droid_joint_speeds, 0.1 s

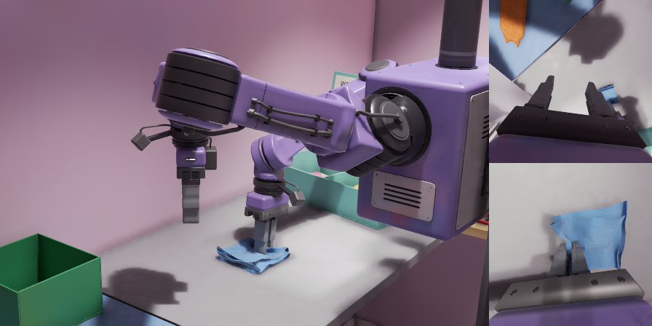R joints 86 17 70 96 -74 -75 100, 434 15 14, 0 9 -100, -2 100 9, 12. L joints 144 67 35 127 -50 -91 -59, 400 278 182, 0 0 -100, 71 -70 0, 61. Torso joints 757. Base. Camera -424 1126 625, 61 -74 -29, -77 -64 2

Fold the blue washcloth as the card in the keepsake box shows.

[0.01, -0.10, -0.01, -0.10, 0.10, -0.07, 0.01, 0.94, 0.00, 0.01, 0.00, 0.00, 0.00, 0.00, -0.01, 0.35, 0.000, 0.000, 0.000, 0.00]
